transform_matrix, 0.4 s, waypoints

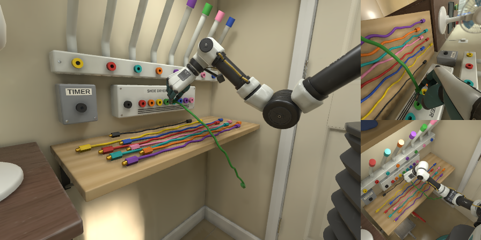R 623 -379 913, 53 -44 -72, 38 89 -27, 3, tips 17 35 124, 16 60 125, 7 45 62, -10 44 55, -22 43 50. Base. Camera 328 266 979, 37 -91 -20, -92 -38 3
matrix: -0.758 0.382 0.529 0.623 0.136 0.885 -0.445 -0.379 -0.638 -0.265 -0.723 0.913; gripper: 0.003; thumb: 0.017 0.035 0.124; index: 0.016 0.060 0.125; middle: 0.007 0.045 0.062; ring: -0.010 0.044 0.055; little: -0.022 0.043 0.050
base: 0.000 0.000 0.000

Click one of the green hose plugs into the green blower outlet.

matrix: -0.754 0.376 0.538 0.628 0.131 0.889 -0.438 -0.380 -0.643 -0.260 -0.720 0.912; gripper: 0.000; thumb: 0.017 0.053 0.118; index: 0.019 0.041 0.118; little: -0.021 0.042 0.050
